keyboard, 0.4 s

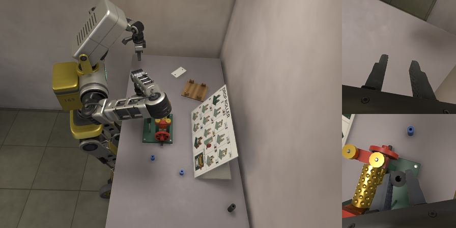R -57 982 715, 24 86 -44, -88 0 -48, 22. L -145 1014 1197, 0 100 0, -15 0 99, 36. Base. Camera 1166, 5 80 59, 100 -6 0

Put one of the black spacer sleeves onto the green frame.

R> d3 f7 w1 x22
